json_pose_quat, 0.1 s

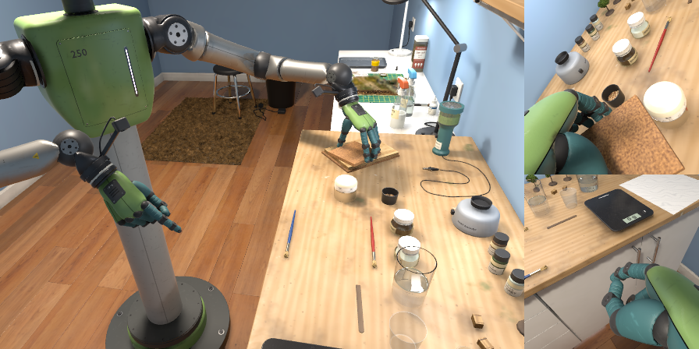R 460 -61 144, -1 60 -80, 97 -20 -16, 0, tips 33 78 94, 29 110 121, 5 41 64, -10 38 59, -22 37 54. L 523 511 98, 1 -9 -100, -100 7 -2, 96, tips 15 9 124, 20 -102 125, 4 -102 126, -12 -102 123, -28 -98 106. Camera 1093 -277 635, -66 52 -54, 64 77 -5
{"right": {"position": [0.460, -0.061, 0.144], "rotation": [0.255, -0.750, -0.580, -0.191], "gripper": 0.000, "thumb": [0.033, 0.078, 0.094], "index": [0.029, 0.110, 0.121], "middle": [0.005, 0.041, 0.064], "ring": [-0.010, 0.038, 0.059], "little": [-0.022, 0.037, 0.054]}, "left": {"position": [0.523, 0.511, 0.098], "rotation": [0.028, 0.679, -0.732, 0.039], "gripper": 0.096, "thumb": [0.015, 0.009, 0.124], "index": [0.020, -0.102, 0.125], "middle": [0.004, -0.102, 0.126], "ring": [-0.012, -0.102, 0.123], "little": [-0.028, -0.098, 0.106]}}

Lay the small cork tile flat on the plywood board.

{"right": {"middle": [0.005, 0.040, 0.065]}, "left": {"position": [0.498, 0.558, 0.091], "rotation": [0.030, 0.650, -0.759, 0.038], "gripper": 0.081, "thumb": [0.015, -0.005, 0.127], "index": [0.021, -0.093, 0.127], "middle": [0.004, -0.100, 0.126], "ring": [-0.012, -0.100, 0.123]}}
